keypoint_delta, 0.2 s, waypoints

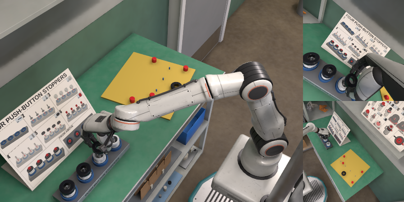R -205 1079 741, -2 100 2, -83 -3 56, 48, tips 22 30 176, 33 99 178, 8 100 178, -14 61 80, -31 59 72. Base. Camera 1201, 0 74 67, 100 0 0

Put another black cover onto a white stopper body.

R497506493487500505511501489t502532492i498484496m500484495r500500500l501500500 B501501500
